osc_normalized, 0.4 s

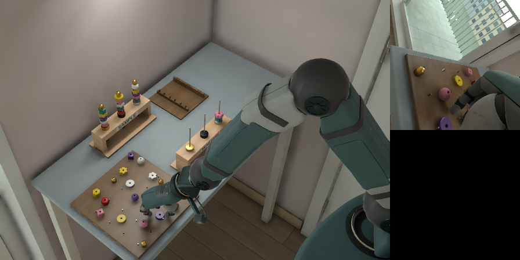R 472 300 28, 13 -10 -99, 68 74 1, 18, tips 15 24 124, 15 71 126, 6 44 74. Base. Camera -91 673 1090, 51 -44 -74, -64 -76 2

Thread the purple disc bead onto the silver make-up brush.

[0.004, -0.003, -0.025, 0.000, 0.000, 0.000, 0.69, 0.001, 0.025, 0.006, 0.001, -0.032, 0.000, 0.000, 0.000, 0.000, 0.000, 0.000, 0.000]
